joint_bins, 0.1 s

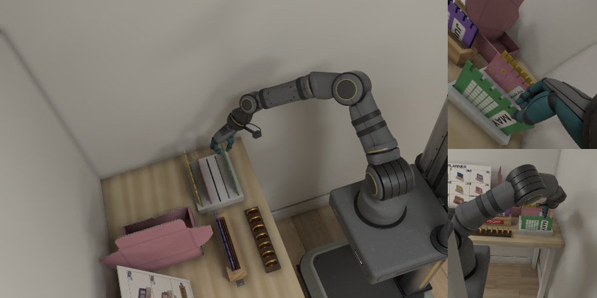R joints -89 -52 -129 89 -5 30 -57, 437 -365 931, 7 0 -100, 100 0 7, 13, tips 13 26 105, 17 52 105, 3 52 105. Torso joints 572. Base. Camera 544 518 2195, -7 -57 -82, -95 29 -12

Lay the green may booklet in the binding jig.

128 126 128 128 127 127 128 20 128 130 128 128 126 128 128 126 128 128 128 128 128
